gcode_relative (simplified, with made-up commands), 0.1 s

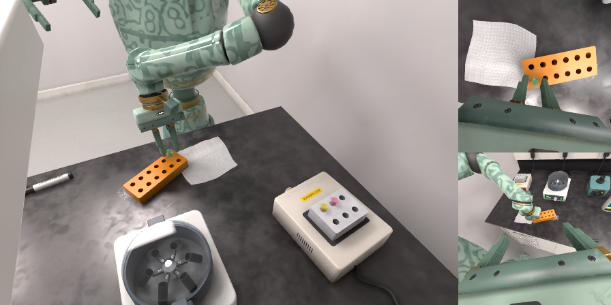R 377 -28 334, 25 75 -62, 95 -30 2, 110. L 438 210 48, 19 22 -96, 76 -65 0, 26. Camera 870 557 540, -67 -28 -69, -36 93 -2

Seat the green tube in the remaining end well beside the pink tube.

T2 G91 G1 X-0.3 Y-0.4 Z0.4 A0.0 B0.0 C0.0 S7.5
